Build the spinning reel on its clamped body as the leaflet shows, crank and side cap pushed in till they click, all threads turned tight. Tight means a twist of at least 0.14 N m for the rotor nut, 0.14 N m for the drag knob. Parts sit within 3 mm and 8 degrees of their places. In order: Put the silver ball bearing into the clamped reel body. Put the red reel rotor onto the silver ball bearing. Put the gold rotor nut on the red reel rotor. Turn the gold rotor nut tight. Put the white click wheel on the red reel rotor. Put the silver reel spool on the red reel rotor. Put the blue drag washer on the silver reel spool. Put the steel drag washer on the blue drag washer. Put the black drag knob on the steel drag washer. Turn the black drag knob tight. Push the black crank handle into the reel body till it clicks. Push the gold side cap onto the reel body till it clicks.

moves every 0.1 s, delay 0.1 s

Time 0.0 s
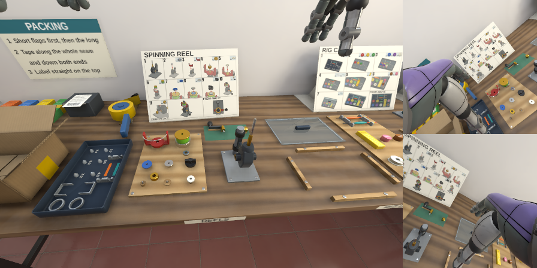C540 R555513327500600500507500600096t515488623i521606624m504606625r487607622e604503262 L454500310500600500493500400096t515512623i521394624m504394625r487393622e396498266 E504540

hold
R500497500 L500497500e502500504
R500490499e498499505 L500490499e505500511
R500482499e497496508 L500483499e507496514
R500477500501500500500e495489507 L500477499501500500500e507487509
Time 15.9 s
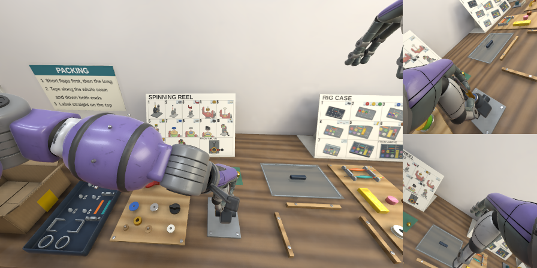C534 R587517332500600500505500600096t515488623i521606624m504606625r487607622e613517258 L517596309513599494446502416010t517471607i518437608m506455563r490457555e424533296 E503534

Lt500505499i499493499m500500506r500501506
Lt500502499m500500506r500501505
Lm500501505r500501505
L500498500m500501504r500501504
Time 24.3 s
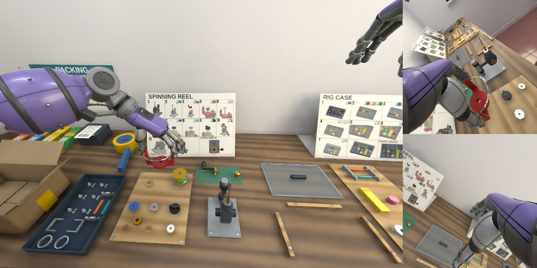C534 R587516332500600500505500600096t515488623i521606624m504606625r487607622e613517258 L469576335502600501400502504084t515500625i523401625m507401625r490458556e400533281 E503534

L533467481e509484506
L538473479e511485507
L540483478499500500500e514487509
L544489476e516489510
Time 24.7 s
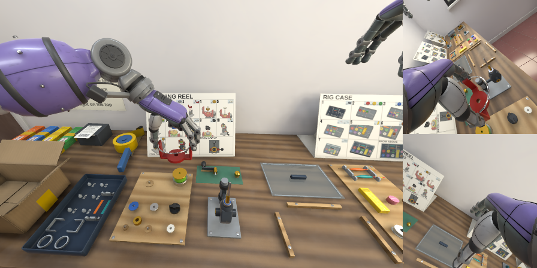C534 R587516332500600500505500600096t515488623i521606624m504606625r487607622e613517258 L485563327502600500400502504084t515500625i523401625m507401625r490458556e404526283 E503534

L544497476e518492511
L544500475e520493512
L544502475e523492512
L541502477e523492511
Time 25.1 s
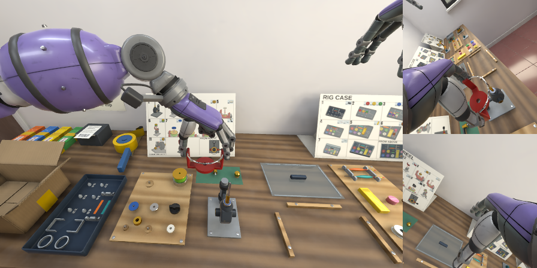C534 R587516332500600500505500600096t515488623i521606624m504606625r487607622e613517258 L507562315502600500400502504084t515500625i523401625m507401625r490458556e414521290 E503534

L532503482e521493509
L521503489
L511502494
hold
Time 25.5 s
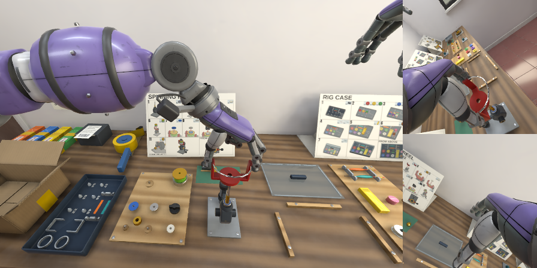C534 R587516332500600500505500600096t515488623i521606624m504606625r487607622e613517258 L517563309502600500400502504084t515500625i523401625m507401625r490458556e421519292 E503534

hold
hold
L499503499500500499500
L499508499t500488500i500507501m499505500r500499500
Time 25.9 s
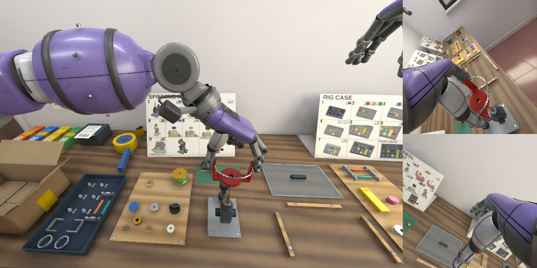C534 R587516332500600500505500600096t515488623i521606624m504606625r487607622e613517258 L517563309502600500400502504084t515500625i523401625m507401625r490458556e421519293 E503534

L499510500499500499500
L500512500
L500519500
L500526500
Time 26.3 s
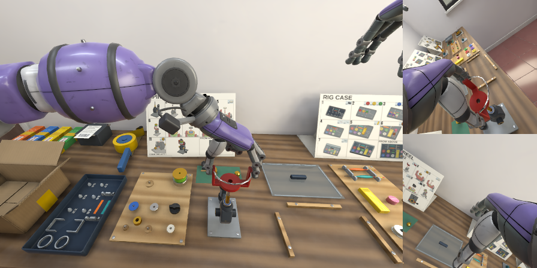C534 R587516332500600500505500600096t515488623i521606624m504606625r487607622e613517258 L517568309503600499400504504084t515501624i524402625m506402625r490457556e420522293 E503534

L500525500e499508501
L500519500e501505501
L500516500501500500500
L500516500
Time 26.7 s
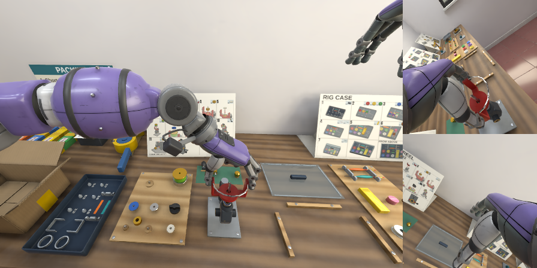C534 R587516332500600500505500600096t515488623i521606624m504606625r487607622e613517258 L517579309503600499400503504084t515501624i524402625m506402625r490457556e420526293 E503534

L500515500
L500513500t500491501i500504501m500504500
L500507500t500497500i500501500m500501500
Lt500501500i500499500m500499500
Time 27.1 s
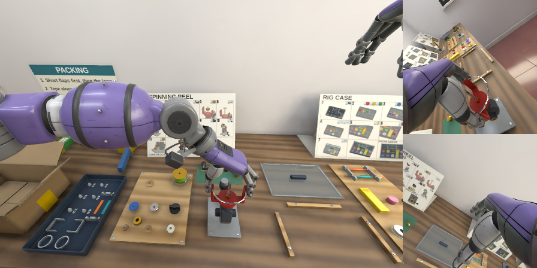C534 R587516332500600500505500600096t515488623i521606624m504606625r487607622e613517258 L517585309503600499400503504084t515501624i524401625m506402625r490457556e420529294 E503534

Lt500501500i500499500m500499500
Lt500502500i500498500m500498500
Lt500502500i500498500m500497500
Lt500506500i500495499m500494500r500501502
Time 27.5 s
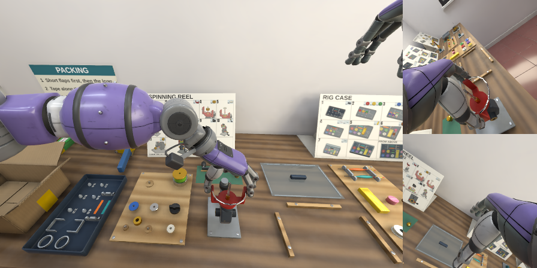C534 R587516332500600500505500600096t515488623i521606624m504606625r487607622e613517258 L517585309503600499400503504089t515503624i524399625m506400625r490457556e420530294 E503534

Lt500510499i500495499m500494500r500501505
Lt500508499r500501505
Lt500504499i500499500r500501505
Lr500501505
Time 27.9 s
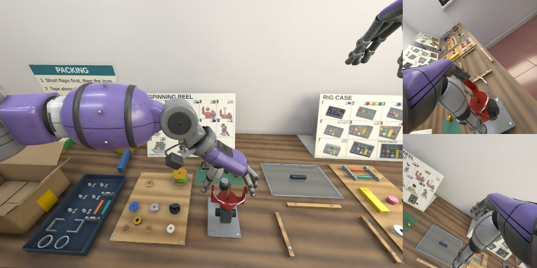C534 R587516332500600500505500600096t515488623i521606624m504606625r487607622e613517258 L517585309503600500400503504096t515513623i524394624m506394625r490458560e420530294 E503534

Lr500501505
hold
hold
L500489500
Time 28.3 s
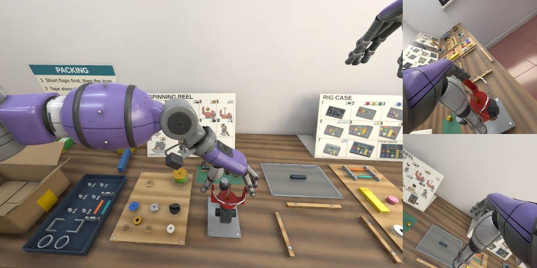C534 R587516332500600500505500600096t515488623i521606624m504606625r487607622e613517258 L517585309503600500400503504096t515513623i524394624m506394625r490459566e420530294 E503534

L499477500t500498501i500502501m500502500
L495471500500497500500
L489473500500493500500t500496501i500502501m500503500e489482492
L484483500500491500500t500497501i500502501m500501500e483483489
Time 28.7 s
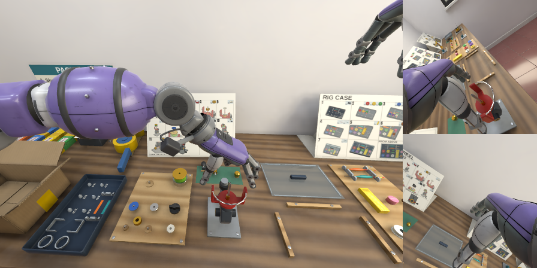C534 R587516332500600500505500600096t515488623i521606624m504606625r487607622e613517258 L515575309503600500400503501096t515511624i524396625m506395625r490459566e419526293 E503534

L481495500500490500500t500492502i500505501m500504500r500500498e482492489
L480499500499488500500t500496500i500504500m500505500r500501500e481497488
L480500501499488500500t500495500i500504500m500505500e480497487
L480501501500489500500i500503499m500505500r500500501e482497487
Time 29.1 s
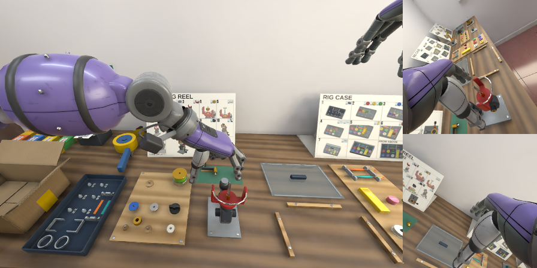C534 R587516332500600500505500600096t515488623i521606624m504606625r487607622e613517258 L507572309504600500401504484089t515504625i524401626m506400625r490460565e411521288 E503534

L480501500500489500500t500498500i500501500m500502500e482497486
L479503500500488500500t500493501i500504500m500505500r500499498
L479504500500488501500t500496500i500504500r500500501
L478505500500488501500t500497500i500505500m500505500r500500501
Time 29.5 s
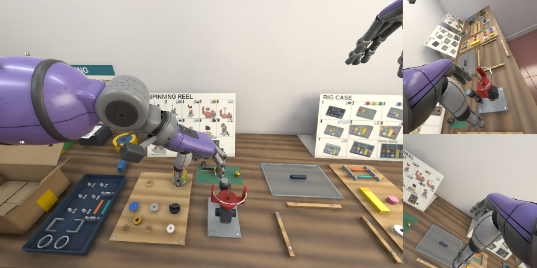C534 R587516332500600500505500600096t515488623i521606624m504606625r487607622e613517258 L498573309504600501406504467080t515500625i524405626m506404625r490459565e403520282 E503534

L477507501500488500500t500498499i500504500m500505500
L476510501500488500500t500497500i500505500m501505500
L474514501500488500500t500496500i500505500m501505500
L471520500500487501500t500495500i500505500m500505500
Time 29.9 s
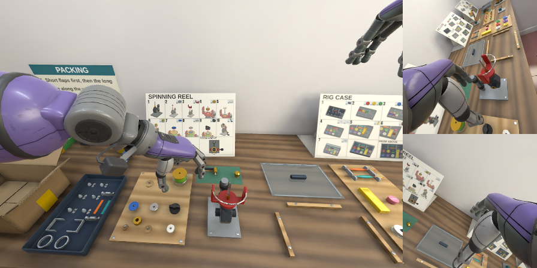C534 R587516332500600500505500600096t515488623i521606624m504606625r487607622e613517258 L488577309503600501413504451071t515496625i524411625m506410625r490460566e395522275 E503534

L469524500500486501500i500505500m500505500e482511479
L469525501500487500500t500496500i500505500m500505500e484512477
L468526501500486500500t500496500i500505500m500505500e483515476
L468527500500486500500t500496500i500505500m500505500e485515476
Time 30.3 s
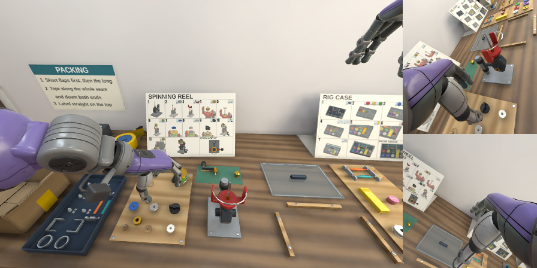C534 R587516332500600500505500600096t515488623i521606624m504606625r487607622e613517258 L474587309503600502425504434060t515491625i523417625m506416625r490460566e387528265 E503534

L468527500500486501500t500494500i500505500m500505500
L467528500500486501500t500496500i500505500m500505500
L467529501500486500500t500494500i500505500m500505500
L468530501500487500500i500505500m500505500
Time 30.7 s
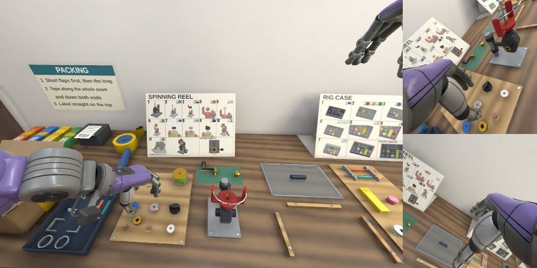C534 R587516332500600500505500600096t515488623i521606624m504606625r487607622e613517258 L460599309502600502441503419048t515486625i523423625m506422625r490460566e381534255 E503534

L471530501500488500500t500496500i500504500m500505500
L482528500500492501500t500496500m500503500
L492524500500496501500t500498500m500501500
L499514500t500494499i500504499m500503499r500500498
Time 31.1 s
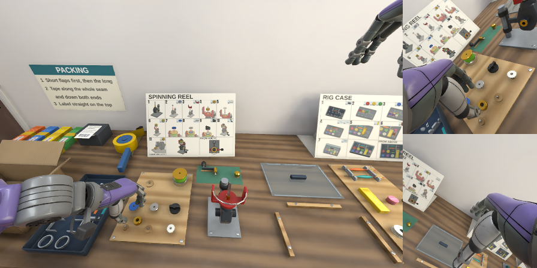C534 R587516332500600500505500600096t515488623i521606624m504606625r487607622e613517258 L450612310502600502454503412039t515481625i523427625m506428625r490460566e378539248 E503534

Lt500499500i500501500m500501500r500500499
L500500500t500499500m500500501
Lm500499500r500500501
L500501500i500499500m500499500
L500508501
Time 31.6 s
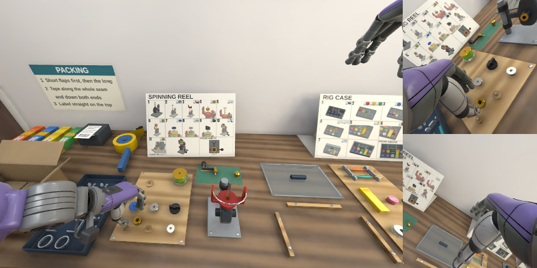C534 R587516332500600500505500600096t515488623i521606624m504606625r487607622e613517258 L450614310501600502454503411036t515479624i523428625m506428625r490460566e378540249 E503534

L500515501
L500519501501500500500
L500519500
L500515500
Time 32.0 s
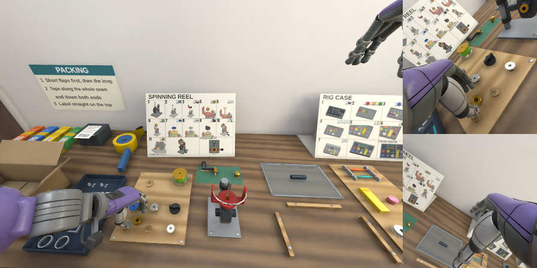C534 R587516332500600500505500600096t515488623i521606624m504606625r487607622e613517258 L450621310502600503454503411036t515479624i524428625m506428625r490460566e379542250 E503534

L500510500
L500505501
hold
L500500500
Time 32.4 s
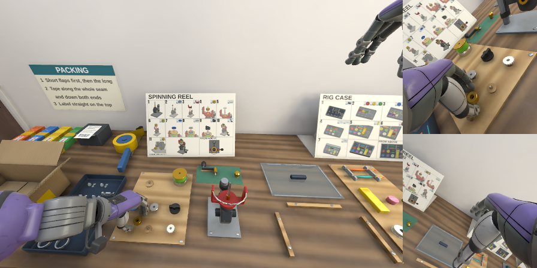C534 R587516332500600500505500600096t515488623i521606624m504606625r487607622e613517258 L450625310501600503454504411036t515479624i524428625m506428625r490460566e380544252 E503534

Lt500497500i500502500m500503500
Lt500491500i500508500m500508500
Lt500488500i500512500m500512500
Lt500498500i500501500m500501500
Lt500494498i500503499m500503499r500500498
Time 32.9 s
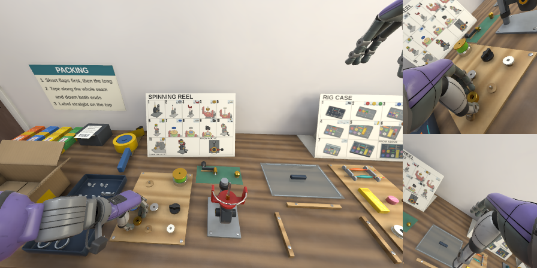C534 R587516332500600500505500600096t515488623i521606624m504606625r487607622e613517258 L450625310502600503454504411020t515471625i524436626m506436626r490460566e380544252 E503534

Lt501490497i499503499m500503498r500500497
Lt501488497i499506499m500506498
Lr500500497
Li499506498r500500497
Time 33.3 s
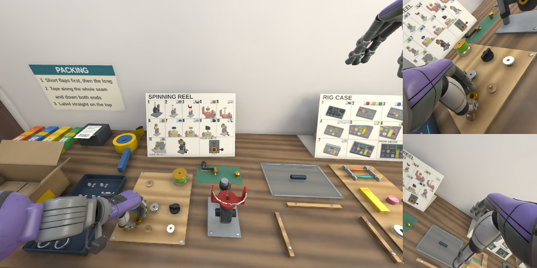C534 R587516332500600500505500600096t515488623i521606624m504606625r487607622e613517258 L450625310502600503454504411019t515469624i523435625m507436625r490459564e380544252 E503534

Lm499505498
Lr500500497
L500499500
L500493500e499494500
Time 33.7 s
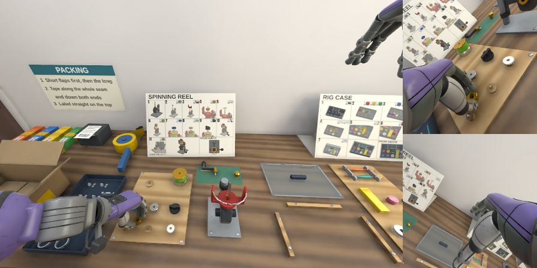C534 R587516332500600500505500600096t515488623i521606624m504606625r487607622e613517258 L450625310502600503454504411018t515469624i523436625m506436625r490459560e380544252 E503534

L501485500r500499497
L504476499500497500500
L509468499500493500500m501501500
L517464499500488500500t500498499m500501500r500499499
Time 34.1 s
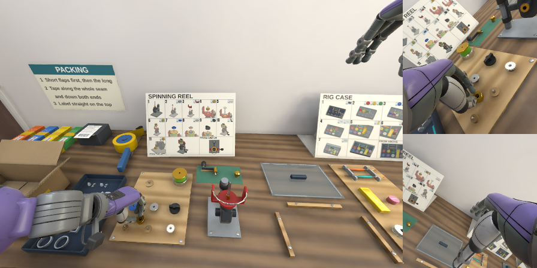C534 R587516332500600500505500600096t515488623i521606624m504606625r487607622e613517258 L450618310502600503456504410005t516460622i523441623m506440623r490459557e379541251 E503534

L518470500500487500500t499506503i501499502m501500502r500501509
L510485500t499506502i501496501m500498501
Lt499508503i501496502m500497502
Lt500502501i500499501m500499501r500500503
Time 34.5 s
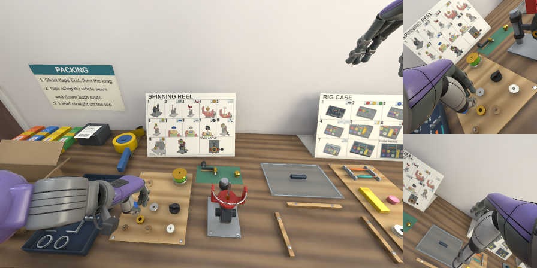C534 R587516332500600500505500600096t515488623i521606624m504606625r487607622e613517258 L456606310501600504470504405009t515464623i523440625m506440624r490460563e381539255 E503534

Lt500496500i500502500m500502500r500500501
Lt500502500i500501500m500499500
L499502500500503500500
L497504501500507500500t500504500m500499500
